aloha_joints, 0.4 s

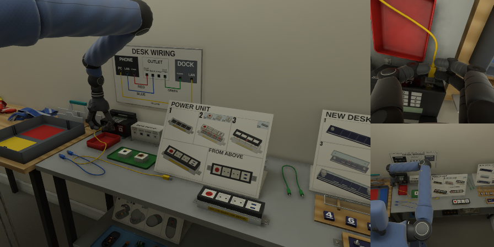R joints 91 8 -118 84 -62 5 70, 772 76 37, -2 1 -100, -13 99 2, 6, tips 0 -15 158, 15 13 159, -15 14 160. Torso joints 790. Base. Camera -197 -862 593, 84 39 -38, 42 -91 0
[1.593, 0.142, -2.055, 1.474, -1.086, 0.083, 1.218, 0.04, 0.000, -0.015, 0.158, 0.015, 0.013, 0.159, -0.015, 0.014, 0.160, 0.790, 0.000, 0.000, 0.000]

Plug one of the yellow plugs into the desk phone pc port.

[1.592, 0.144, -2.053, 1.467, -1.082, 0.082, 1.213, 0.00, 0.000, -0.003, 0.150, 0.015, 0.003, 0.154, -0.015, 0.003, 0.154, 0.790, 0.000, 0.000, -0.001]
